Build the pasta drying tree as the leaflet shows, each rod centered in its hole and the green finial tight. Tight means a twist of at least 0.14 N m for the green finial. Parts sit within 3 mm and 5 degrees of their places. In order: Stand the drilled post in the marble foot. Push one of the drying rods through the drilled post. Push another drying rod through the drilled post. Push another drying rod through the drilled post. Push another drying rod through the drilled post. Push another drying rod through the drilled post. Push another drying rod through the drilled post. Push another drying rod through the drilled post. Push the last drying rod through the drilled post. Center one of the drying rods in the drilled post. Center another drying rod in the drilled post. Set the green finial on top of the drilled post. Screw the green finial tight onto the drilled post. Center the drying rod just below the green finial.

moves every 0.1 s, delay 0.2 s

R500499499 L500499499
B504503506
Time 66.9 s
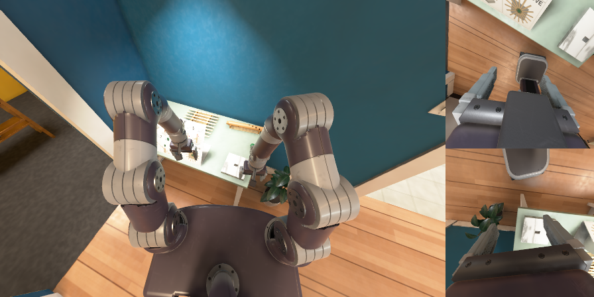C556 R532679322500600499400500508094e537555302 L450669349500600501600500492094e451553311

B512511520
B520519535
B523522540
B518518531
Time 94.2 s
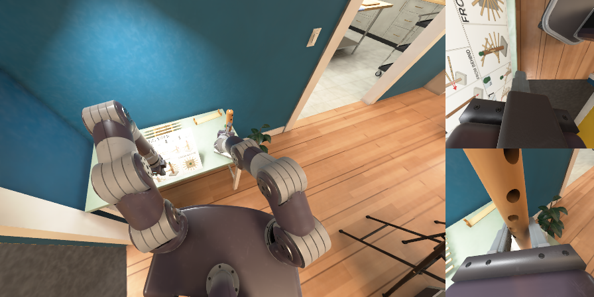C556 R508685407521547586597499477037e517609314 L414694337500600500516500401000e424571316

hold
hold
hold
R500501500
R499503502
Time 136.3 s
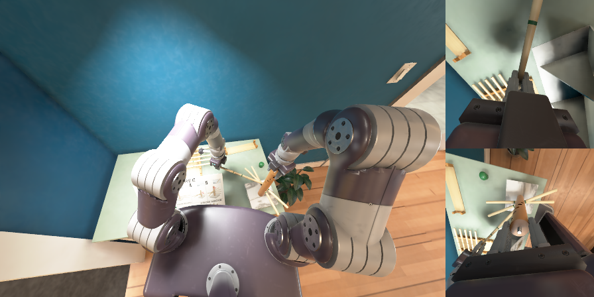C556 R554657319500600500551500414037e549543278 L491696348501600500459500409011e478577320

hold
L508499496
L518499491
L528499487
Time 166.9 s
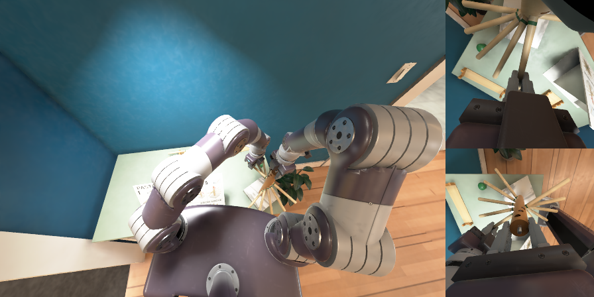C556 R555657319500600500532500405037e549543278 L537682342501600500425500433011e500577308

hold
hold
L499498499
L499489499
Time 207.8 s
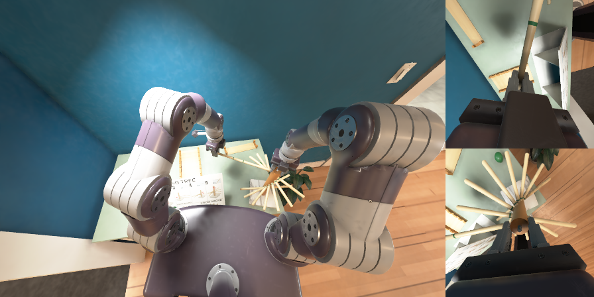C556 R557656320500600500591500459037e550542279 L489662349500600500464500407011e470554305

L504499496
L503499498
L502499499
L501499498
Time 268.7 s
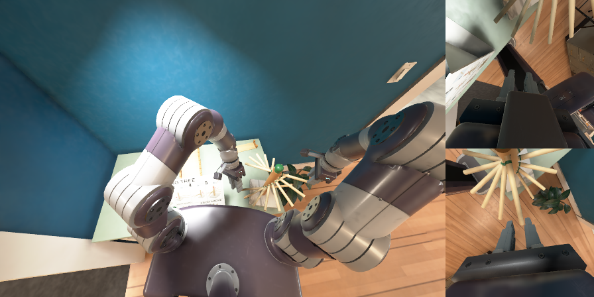C556 R589651309499600500534500594024e561540273 L513664304522587456565453439024e478556299

R499500499
R499500499
hold
hold
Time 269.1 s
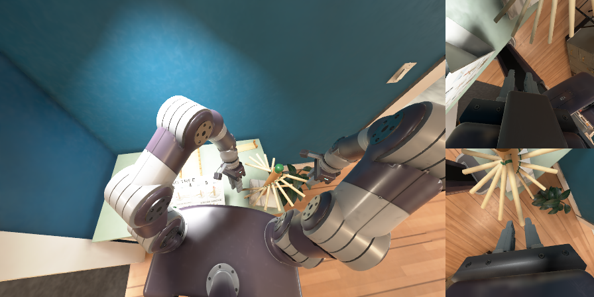C556 R589652309500600500535500594024e562540274 L513664304522587456565453439024e478556299

hold
hold
R498499499
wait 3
R500508501500499500500
R500517503
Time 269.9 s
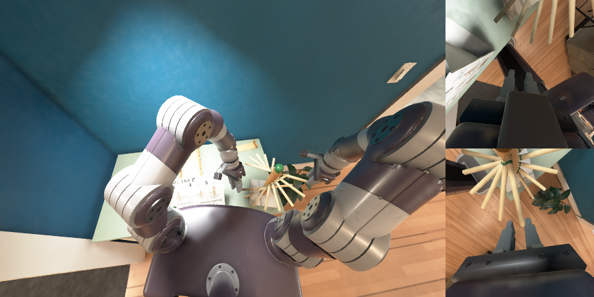C556 R589652309500600500535500594024e562540274 L513664304522587456565453439024e478556299

R500518502500499499500
R499516500
R499510499
R499503499
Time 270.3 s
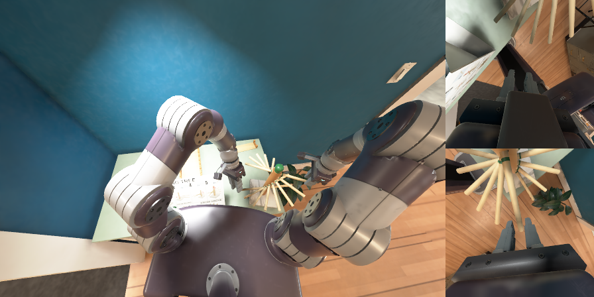C556 R589657310500600500534500594024e565543278 L513664304522587456565453439024e478556299

R499500499
hold
hold
R499499499500500500484
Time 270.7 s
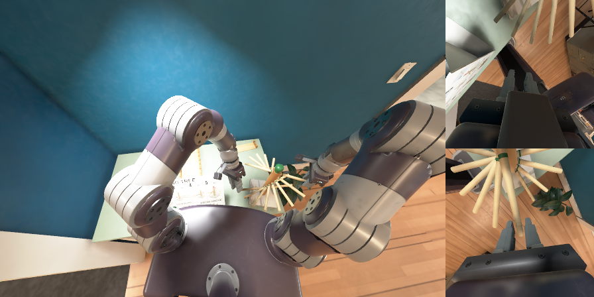C556 R589661310500600500533500594024e566544280 L513664304522587456565453439024e478556299

hold
hold
hold
R499499499501500500496
R498499499
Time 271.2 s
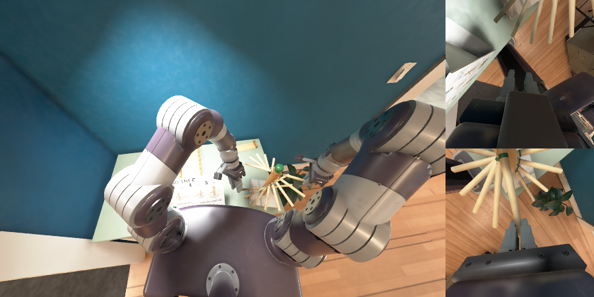C556 R589661310500600500533500594011e566544280 L513664304522587456565453439024e478556299

R497499500500500500500
R497499500
hold
hold
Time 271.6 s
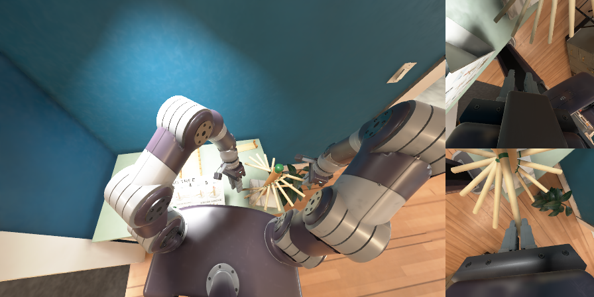C556 R589661310500600500533500594011e566544280 L513664304522587456565453439024e478556299

hold
hold
R499499499500500500513
hold
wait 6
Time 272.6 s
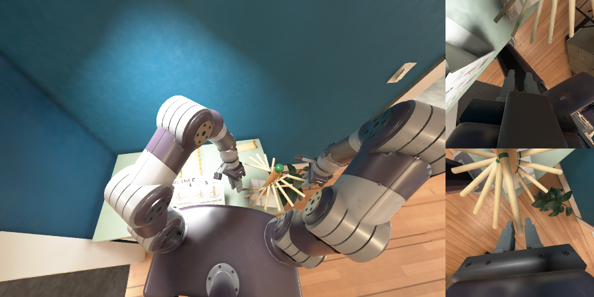C556 R589661310500600500533500594024e566544280 L513664304522587456565453439024e478556299

R499494499
R499485499
R499477499
R499472498
R499467498
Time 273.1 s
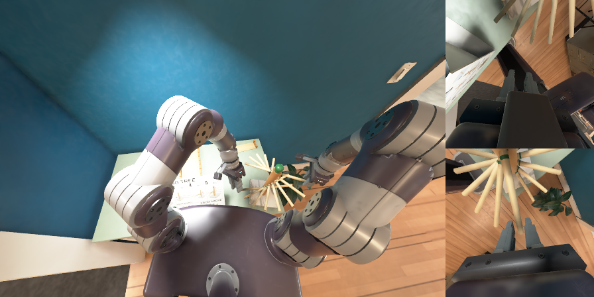C556 R589658310500600500533500594024e564543278 L513664304522587456565453439024e478556299

R499462499
R499464499
R499472499
R499483499
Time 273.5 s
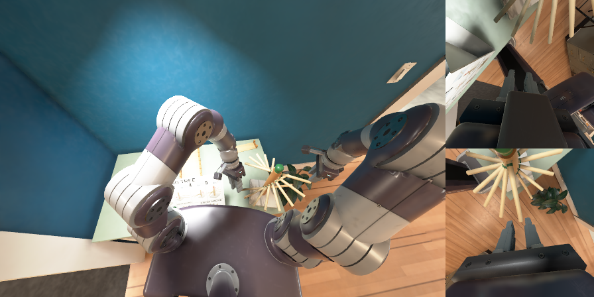C556 R589644310500600501533499594024e558538270 L513664304522587456565453439024e478556299

hold
hold
hold
hold
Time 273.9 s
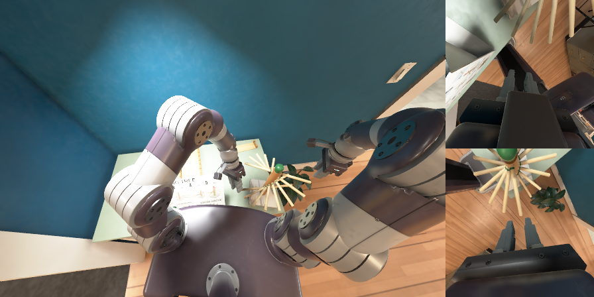C556 R589636310500600500533500594024e555536266 L514664304522587456565453439024e478556299

hold
hold
hold
hold
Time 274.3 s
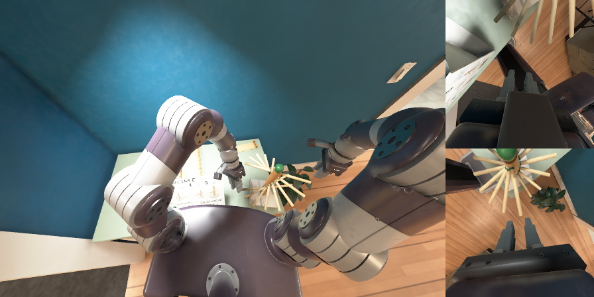C556 R589637310500600500533500594024e555536266 L513664304522587456565453439024e478556299

hold
hold
hold
hold
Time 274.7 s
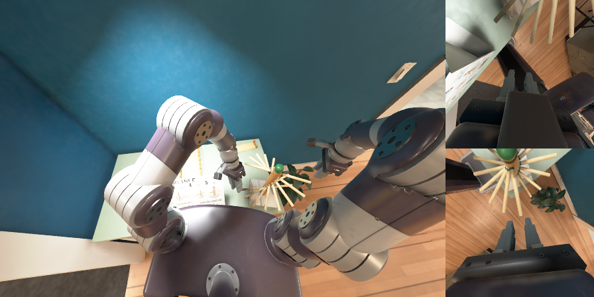C556 R589637310500600500533500594024e555536266 L513664304522587456565453439024e478556299

done
